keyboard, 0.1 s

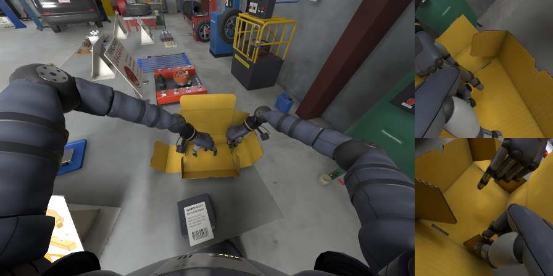R 129 567 437, -1 100 1, -100 -1 -8, 0, tips 18 43 123, 16 54 126, 6 45 62, -10 43 56, -22 42 51. L -10 544 372, 0 100 1, -100 0 -7, 50, tips 15 -2 124, 15 -91 125, 6 -44 74, -10 -40 66, -21 -39 60. Base. Head 0 49. Camera 1414, 0 75 66, 100 0 0

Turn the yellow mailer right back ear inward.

L> a12 r15 s5 x17 thumb 0 -3 0 index 0 3 0
